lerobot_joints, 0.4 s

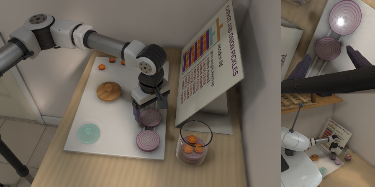R joints -75 91 88 96 89 92 26, 717 240 63, 1 0 -100, -74 -67 -1, 90. Torso joints 604. Base. Camera 765 -260 717, -11 66 -75, 99 15 -1
{"j1.pos": -75.0, "j2.pos": 91.2, "j3.pos": 87.8, "j4.pos": 96.5, "j5.pos": 88.9, "j6.pos": 91.6, "j7.pos": 26.2, "grip.pos": 82, "t1.pos": 603.6, "forward.pos": 0.0, "left.pos": 0.0, "turn_left.pos": 0.0}

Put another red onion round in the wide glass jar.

{"j1.pos": -75.1, "j2.pos": 89.5, "j3.pos": 89.9, "j4.pos": 96.6, "j5.pos": 90.9, "j6.pos": 89.7, "j7.pos": 26.1, "grip.pos": 82, "t1.pos": 603.6, "forward.pos": 0.0, "left.pos": 0.0, "turn_left.pos": 0.0}
